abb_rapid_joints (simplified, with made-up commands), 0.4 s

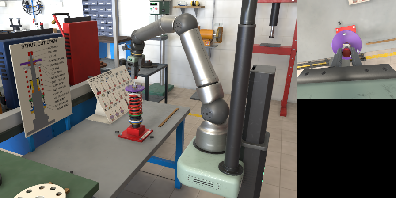R joints 22 23 -5 86 5 64 -24, 554 -229 1089, 14 -1 -99, -7 -100 0, 23. Torso joints 503. Base. Camera -179 1057 1483, 42 -84 -34, -89 -45 -1
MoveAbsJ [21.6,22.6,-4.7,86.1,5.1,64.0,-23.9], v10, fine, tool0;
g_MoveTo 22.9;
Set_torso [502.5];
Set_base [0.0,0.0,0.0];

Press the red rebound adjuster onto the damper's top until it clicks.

MoveAbsJ [21.7,23.1,-4.6,87.7,5.3,61.9,-24.1], v40, fine, tool0;
g_MoveTo 0.2;
Set_base [0.0,-0.1,0.0];
